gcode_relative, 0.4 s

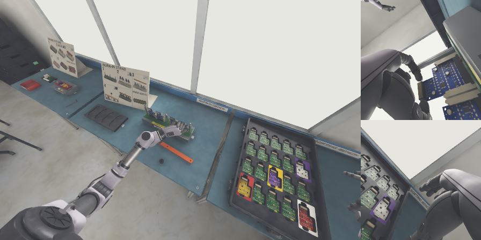R 593 -448 250, 30 -21 -93, 95 12 28, 96, tips 15 -12 123, 26 105 124, 5 106 125, -16 106 122, -40 102 103. L 603 268 130, 100 9 -1, -9 97 -21, 21, tips 15 -21 109, 23 -72 110, 5 -43 68, -11 -41 61, -27 -38 55. Base. Camera 222 39 744, 51 32 -80, 53 -85 0

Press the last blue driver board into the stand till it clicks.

T2 G91 G1 X-1.4 Y1.9 Z12.1 A1.8 B1.8 C2.1 S21.8
T2 M100 (thumb) 0.1 -0.1 -1.1
T2 M100 (middle) 0.0 -1.3 1.1
T2 M100 (ring) 0.1 -1.0 1.1
T2 M100 (little) -0.7 0.3 1.3
